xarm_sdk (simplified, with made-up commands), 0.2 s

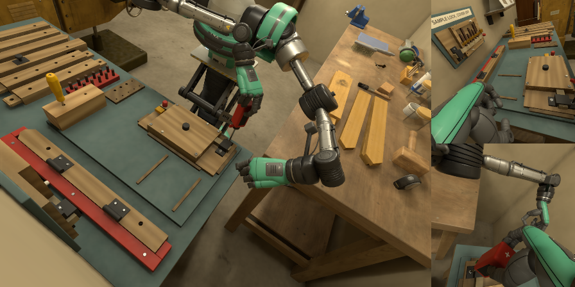R 330 273 1036, 2 0 -100, 46 89 1, 35, tips 25 21 124, 21 72 126, 5 70 125, -10 43 56, -22 41 51. L 505 403 989, -28 -23 -93, -57 82 -3, 12, tips 18 -28 107, 18 -66 108, 7 -44 74, -10 -40 66, -21 -39 59. Base. Camera 907 410 1515, -61 -20 -77, -54 82 21
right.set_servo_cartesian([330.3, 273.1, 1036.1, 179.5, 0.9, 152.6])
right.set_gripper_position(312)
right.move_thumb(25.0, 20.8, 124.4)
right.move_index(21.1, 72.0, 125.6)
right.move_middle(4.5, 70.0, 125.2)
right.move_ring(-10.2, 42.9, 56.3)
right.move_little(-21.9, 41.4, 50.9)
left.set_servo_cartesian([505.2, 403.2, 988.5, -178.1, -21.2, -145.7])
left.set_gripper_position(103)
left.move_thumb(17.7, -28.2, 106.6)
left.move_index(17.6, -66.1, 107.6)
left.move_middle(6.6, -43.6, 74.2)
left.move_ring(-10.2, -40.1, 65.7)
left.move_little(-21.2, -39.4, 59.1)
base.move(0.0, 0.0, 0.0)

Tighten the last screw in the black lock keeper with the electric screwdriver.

right.set_servo_cartesian([327.8, 272.9, 1043.1, 179.5, 0.8, 155.0])
right.set_gripper_position(173)
right.move_thumb(27.0, 50.3, 115.4)
right.move_index(21.2, 56.8, 121.6)
right.move_middle(4.6, 56.6, 119.8)
right.move_ring(-10.6, 42.4, 55.9)
right.move_little(-21.5, 41.4, 50.9)
left.set_servo_cartesian([503.8, 402.7, 989.3, -178.1, -21.1, -145.7])
left.set_gripper_position(107)
left.move_thumb(17.7, -28.0, 107.2)
left.move_index(17.6, -65.4, 108.4)
left.move_middle(6.6, -43.7, 74.0)
left.move_ring(-10.2, -40.0, 65.6)
left.move_little(-21.6, -39.4, 58.4)
base.move(0.0, 0.1, 0.0)
